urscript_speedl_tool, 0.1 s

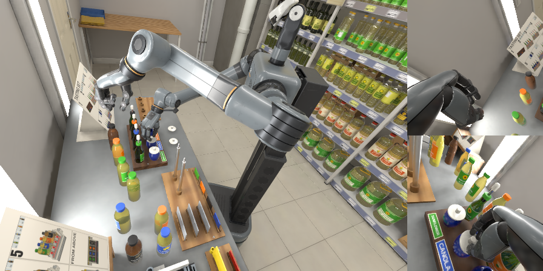R -155 715 785, 3 100 0, -56 1 -83, 18, tips 17 30 124, 25 64 125, 6 64 125, -13 40 66. L -207 361 515, -1 100 0, 100 1 -5, 18, tips 17 -30 123, 25 -64 125, 6 -64 124, -13 -40 66. Base. Camera 815, 11 64 76, 99 -17 0

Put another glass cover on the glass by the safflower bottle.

speedl(in_tool([0.002, -0.005, -0.044, 0.00, 0.00, 0.00]), a=5) # right
rq_move(206) # right
set_thumb([0.000, 0.000, 0.000]) # right
set_index([0.001, 0.010, 0.000]) # right
set_middle([0.000, 0.000, 0.000]) # right
set_ring([0.000, 0.000, 0.000]) # right
speedl(in_tool([0.000, 0.000, 0.000, 0.00, 0.00, 0.00]), a=5) # left
rq_move(210) # left
set_thumb([0.000, 0.000, 0.000]) # left
set_index([0.000, 0.000, 0.000]) # left
set_middle([0.000, 0.000, 0.000]) # left
set_ring([0.000, 0.000, 0.000]) # left
set_base([0.000, 0.000, 0.00])
